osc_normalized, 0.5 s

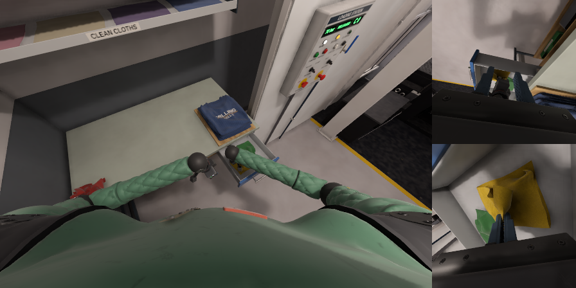R 563 -182 747, 20 -42 -88, -33 82 -47, 4. L 430 13 896, 20 -32 -93, 85 53 0, 40. Base. Head 0 58. Camera 129 0 1665, 52 0 -85, 0 -100 0

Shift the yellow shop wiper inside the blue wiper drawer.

[-0.023, 0.056, -0.106, 0.127, 0.051, -0.001, 1.00, 0.000, 0.000, 0.000, 0.000, 0.000, 0.000, 0.28, 0.000, 0.000, 0.000, 0.000, 0.000]
